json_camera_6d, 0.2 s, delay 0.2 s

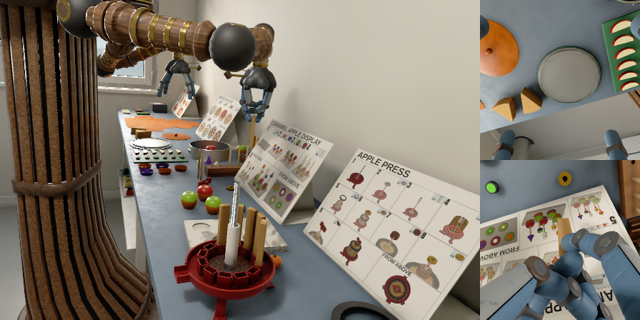R 51 -154 1224, -9 95 29, 65 -16 74, 0, tips 0 34 119, 18 -2 179, -2 18 180, 18 0 147. L -336 -354 1796, -9 96 28, 72 25 -65, 195, tips 0 110 179, 110 0 179, 0 -110 179, -110 0 179. Base. Camera 479, 9 -96 -28
{"right": {"position": [0.051, -0.154, 1.224], "rotation": [-0.754, -0.257, 0.605, 0.650, -0.160, 0.743], "gripper": 0.000, "thumb": [0.000, 0.034, 0.119], "index": [0.018, -0.002, 0.179], "middle": [-0.002, 0.018, 0.180], "ring": [0.018, 0.000, 0.147]}, "left": {"position": [-0.336, -0.354, 1.796], "rotation": [0.689, -0.143, 0.710, 0.720, 0.252, -0.647], "gripper": 0.195, "thumb": [0.000, 0.110, 0.179], "index": [0.110, 0.000, 0.179], "middle": [0.000, -0.110, 0.179], "ring": [-0.110, 0.000, 0.179]}, "base": [0.000, 0.000, 0.000]}

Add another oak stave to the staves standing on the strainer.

{"right": {"position": [0.050, -0.132, 1.125], "rotation": [-0.670, -0.274, 0.690, 0.735, -0.112, 0.669], "gripper": 0.000, "thumb": [0.000, 0.034, 0.120], "index": [0.014, 0.001, 0.178], "middle": [0.001, 0.014, 0.178], "ring": [0.018, 0.000, 0.146]}, "left": {"position": [-0.336, -0.354, 1.797], "rotation": [0.689, -0.142, 0.710, 0.719, 0.253, -0.647], "gripper": 0.195, "thumb": [0.000, 0.110, 0.179], "index": [0.110, 0.000, 0.179], "middle": [0.000, -0.110, 0.179], "ring": [-0.110, 0.000, 0.179]}, "base": [0.000, 0.000, 0.000]}
